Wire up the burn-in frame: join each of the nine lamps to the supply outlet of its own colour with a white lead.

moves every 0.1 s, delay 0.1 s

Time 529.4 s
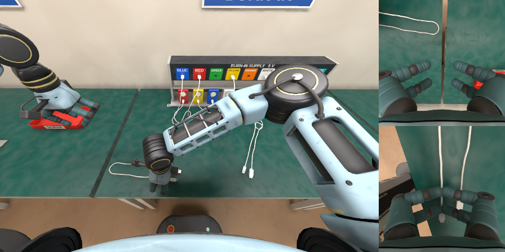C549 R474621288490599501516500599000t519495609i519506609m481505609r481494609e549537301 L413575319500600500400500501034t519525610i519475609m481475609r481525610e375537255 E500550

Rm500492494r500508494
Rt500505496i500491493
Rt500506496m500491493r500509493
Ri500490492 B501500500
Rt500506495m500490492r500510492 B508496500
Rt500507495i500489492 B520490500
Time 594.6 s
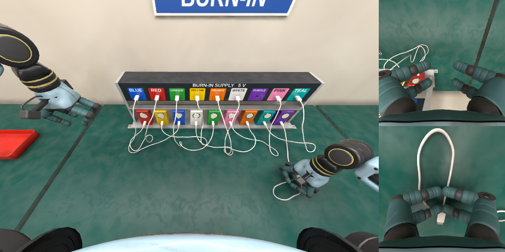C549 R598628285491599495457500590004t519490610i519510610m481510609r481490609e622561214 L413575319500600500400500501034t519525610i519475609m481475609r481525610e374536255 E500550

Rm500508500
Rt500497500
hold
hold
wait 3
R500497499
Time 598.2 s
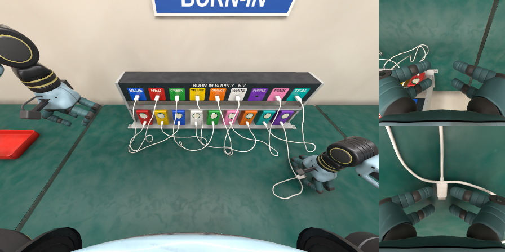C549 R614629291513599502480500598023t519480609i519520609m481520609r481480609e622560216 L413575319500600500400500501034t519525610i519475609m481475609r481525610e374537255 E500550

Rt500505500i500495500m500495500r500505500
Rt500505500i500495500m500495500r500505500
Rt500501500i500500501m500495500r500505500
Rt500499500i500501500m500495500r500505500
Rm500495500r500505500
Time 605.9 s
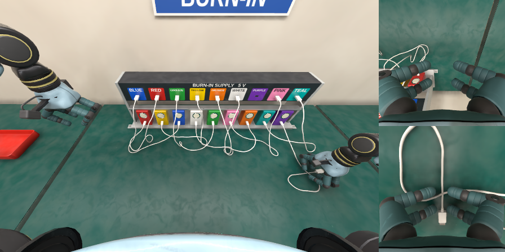C549 R621629293489599499489500599016t519484609i519516609m481516608r481484608e623561219 L413575319500600500400500501034t519525610i519475609m481475609r481525610e374536255 E500550

Rt500505500i500495500m500496501r500504501
R500499499t500505500i500495500m500495500r500505500
Rt500505500i500495500m500495500r500505500
Rt500505500i500495500m500495500r500505500
Rt500505500i500495500m500495500r500505500
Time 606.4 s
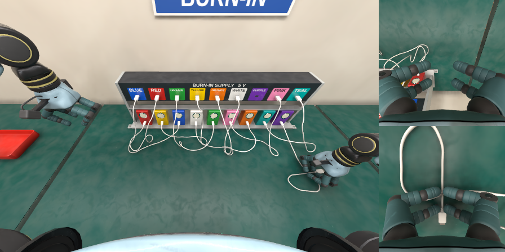C549 R621629293489599498489500599001t519492609i519509609m481509609r481490609e623561219 L413575319500600500400500501034t519525610i519475609m481475609r481525610e374536255 E500550

Rt500505500i500495500m500495500r500505500
Rt500505500i500495500m500500501r500501500
Rt500506499i500494499m500501499r500500499
Rt500504498i500495498m500499499r500501499
Rt500504496i500493494m500494496r500506496
Rr500506497
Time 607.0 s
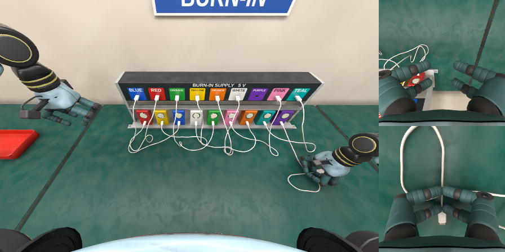C549 R620629293489599498489500599000t519496611i519507612m481507609r481493609e623561219 L413575319500600500400500501034t519525610i519475609m481475609r481525610e374536255 E500550

hold
Rm500496498
Rt500505496i500493495m500495497r500505497
Ri500492494m500494497
Rm500494496r500506496
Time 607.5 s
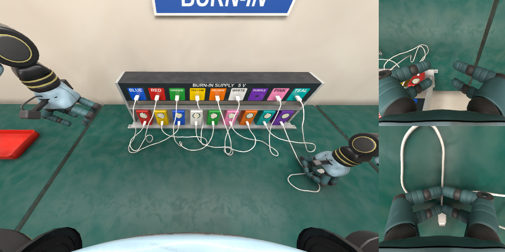C549 R621629293489599499489500599000t519495610i519506611m481506609r481494609e623561219 L413575319500600500400500501034t519525610i519475609m481475609r481525610e374536255 E500550

Rt500506495i500491493m500493495
Rr500507495
Ri500490492m500492494r500508494
Rt500507495
R500498500i500489491m500491493r500509493
R500495500t500507494
R502490500t500508494i500488490m500490492r500510492
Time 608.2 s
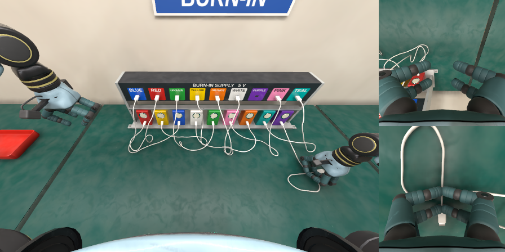C549 R621628293489599498489500599000t519496609i519506610m481505609r481495609e623561219 L413575319500600500400500501034t519525610i519475609m481475609r481525610e374536255 E500550

R504484500m500489492
R506480500t500508493i500487489m500489491r500511491
R506479500t500509493m500488491
R505483499i500486488m500488490r500512490
R503489499m500487489r500513489
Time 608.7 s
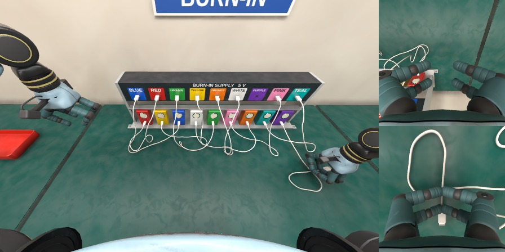C549 R622622294489599499489500599000t519496609i519506610m481505609r481494609e623560218 L413575319500600500400500501034t519525610i519475609m481475609r481525610e374536255 E500550

Rt500509492i500485487
Rt500510492m500487488r500514488
Ri500484486m500486488
R500499499t500510491i500484485m500486487r500515487
Rt500511491i500483485m500485486r500515486
Ri500483484
Rt500511490m500484485r500516485
Ri500482483m500484484r500516484
R499494500500499501500t500512490i500482483m500483484r500517484
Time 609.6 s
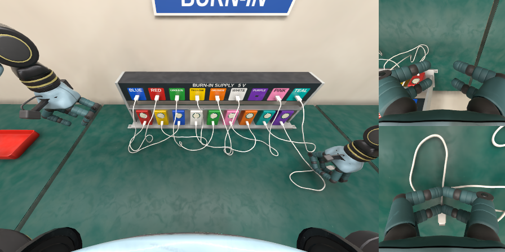C549 R623620293489599498489500599000t519496609i519506610m481505609r481495609e623560218 L413575319500600500400500501034t519525610i519475609m481475609r481525610e374536255 E500550

R498484501500498501500t500512489i500481481m500483483r500517483
R492474505500494501500
R484466510500488501500m500482482r500518482
R474463516500480501500t500513488i500480480m500482481r500518481
R467462521499474502500i500480479m500481480r500519480
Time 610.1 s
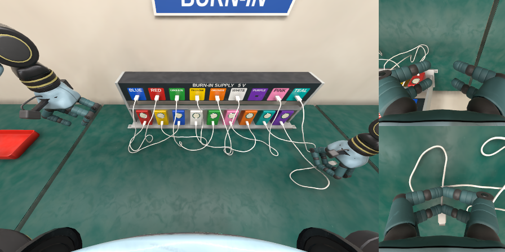C549 R619611296488599497478500598000t519497608i519506610m481505609r481495609e624559221 L413575319500600500400500501034t519525610i519475609m481475609r481525610e374536255 E500550

R461462524499469502500i500479479
R458463526499467502500t500513487i500479478m500481479r500520479
R457465527499466502500t500514487i500479477m500480479
R456466528499466502500i500478477m500480478r500520478
R456466528499465501500i500478476m500480477
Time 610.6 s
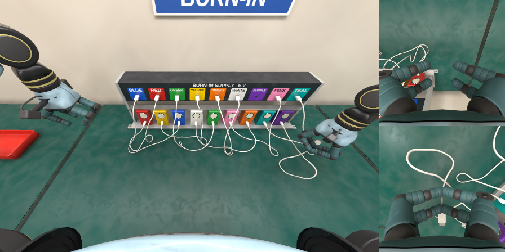C549 R604597307488599490439501579000t519497608i519506610m481505609r481495609e626551237 L413575319500600500400500501034t519525610i519475609m481475609r481525610e374536255 E500550

R455466528499465501500t500514486i500478475m500479477r500521477
R455466527499465501500t500515486m500479476r500521476e487469549
R456466527499466502500
R456466528499466501500
R456467529499466501500
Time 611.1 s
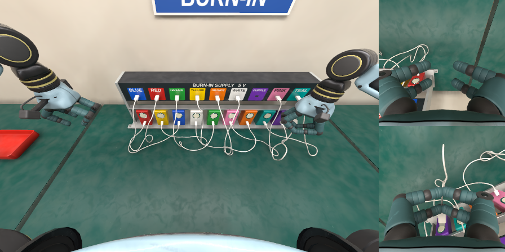C549 R589585317492599485412501547000t519497608i519506610m481505609r481495609e623542253 L413575319500600500400500501034t519525610i519475609m481475609r481525610e374536255 E500550

R457472533499466501500
R458480539499468501500
R466492541499474501500
R477505540499482500500e466492540
R488513533e474497529
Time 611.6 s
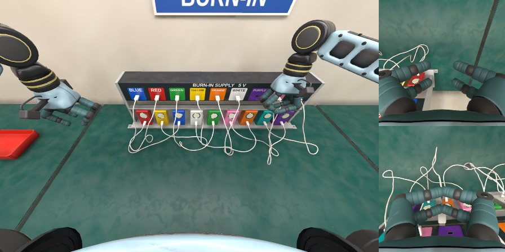C549 R573577333500598480400501505000t519497608i519506610m481505609r481495609e608531276 L413575319500600500400500501034t519525610i519475609m481475609r481525610e375536255 E500550

R496515525500496500500
R499512516
R501508509
hold
R501502501
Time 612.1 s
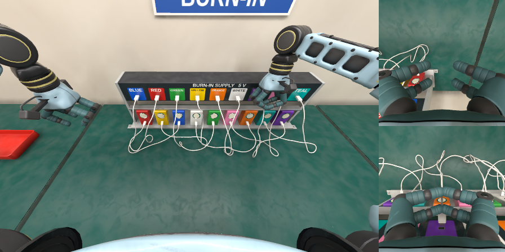C549 R572582340500598479400501501000t519497608i519506610m481505609r481495609e603532281 L413575319500600500400500501034t519525610i519475609m481475609r481525610e374537254 E500550

hold
hold
hold
hold
hold
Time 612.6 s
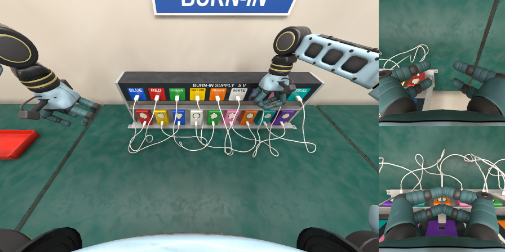C549 R572582340500598480400501501000t519497608i519506610m481505609r481495609e603532281 L413575319500600500400500501034t519525610i519475609m481475609r481525610e374537254 E500550

hold
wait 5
R501501501
R501501503
R501502505
R501502506
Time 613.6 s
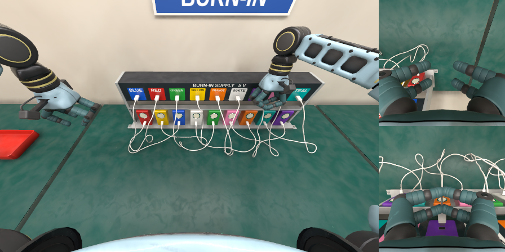C549 R572582341500598480400501502000t519497608i519506610m481505609r481495609e603532282 L413575319500600500400500501034t519525610i519475609m481475609r481525610e374537254 E500550

R501502506
R501502505
R500502504
R500501503
R500501504
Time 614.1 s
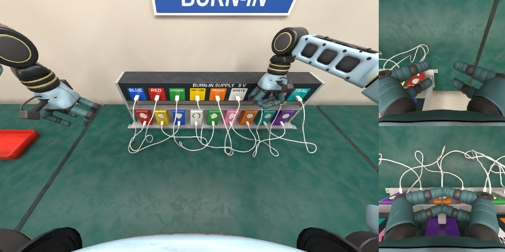C549 R572583343500598480400501502000t519497608i519506610m481505609r481495609e602532283 L413575319500600500400500501034t519525610i519475609m481475609r481525610e374537254 E500550

R500500505
R500500507
R501499508
R501499509
R501499509
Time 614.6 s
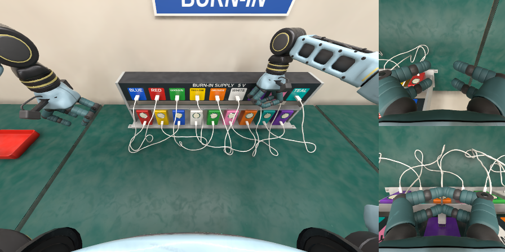C549 R572583345500598480400501501000t519497608i519506610m481505609r481495609e600533286 L413575319500600500400500501034t519525610i519475609m481475609r481525610e375537256 E500550

hold
R500500508
hold
hold
hold
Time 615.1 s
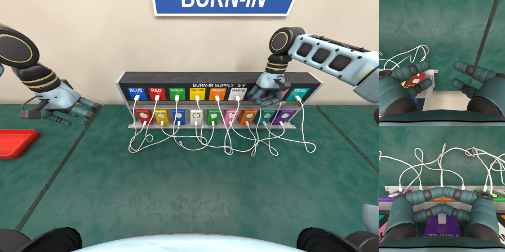C549 R572583346500598480400501501000t519497608i519506610m481505609r481495609e599533287 L413575319500600500400500501034t519525610i519475609m481475609r481525610e375537256 E500550

hold
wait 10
R501500503
R501500502t500509490i500483481m500484482r500516482
R501500501t500495498i500499494m500500494r500500494
Rt500482501i500516500m500516500r500484500
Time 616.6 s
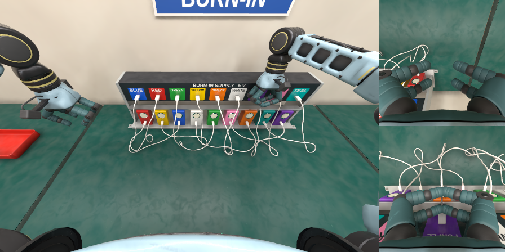C549 R572583346500598480400501501000t519496608i519505609m481505609r481495609e600533286 L413575319500600500400500501034t519525610i519475609m481475609r481525610e375537256 E500550

Ri500520501m500520501r500480501
R500499498501500500500t500484502m500522502r500478502
R500498491504500500500t500492501m500515501r500487501
R500496482508500500500m500505500r500496500
R501495472510500501500m500500501
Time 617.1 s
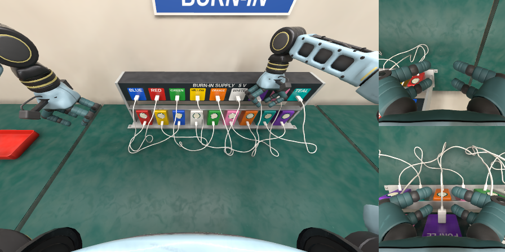C549 R572583345501598482400501502032t519476609i519524609m481525609r481475609e602532282 L413575318500600500400500501034t519525610i519475609m481475609r481525610e374537254 E500550

R504493462511500501500e535500462
R511490453512500501500r500500501e540504451
R519486446511500501500e541508443
R527484448508500501500
R533483455
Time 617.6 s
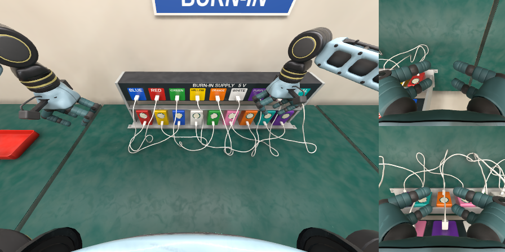C549 R575580330500600498400500502034t519475610i519525609m481525610r481475610e617534264 L413575319500600500400500501034t519525610i519475609m481475609r481525610e374537254 E500550

R533485466
R528488476500499500500
R519492486
hold
hold
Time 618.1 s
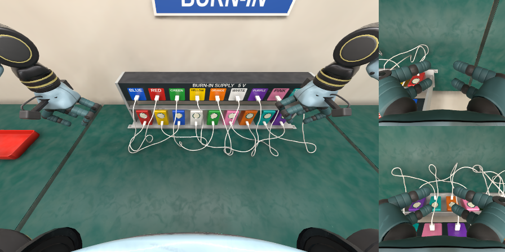C549 R585575319499600501400499501034t519475610i519525609m481525610r481475610e622538254 L413575319500600500400500501034t519525610i519475609m481475609r481525610e374537255 E500550

R501499498
hold
hold
hold
hold
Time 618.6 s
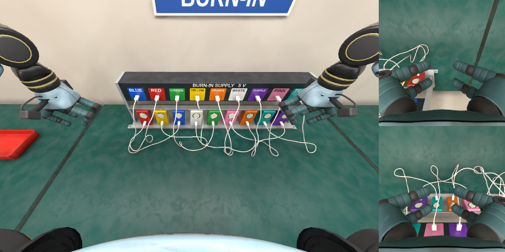C549 R586575318500600500400500501034t519475610i519525609m481525610r481475610e622539253 L413575319500600500400500501034t519525610i519475609m481475609r481525610e374537255 E500550

hold
hold
hold
hold
hold
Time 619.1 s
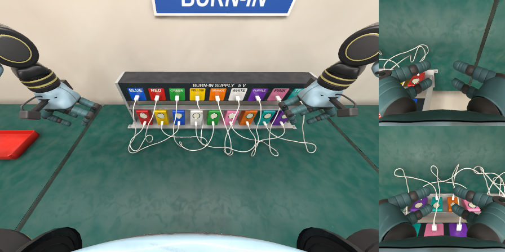C549 R586575318500600500400500501034t519475610i519525609m481525610r481475610e622539253 L413575319500600500400500501034t519525610i519475609m481475609r481525610e374537255 E500550

done
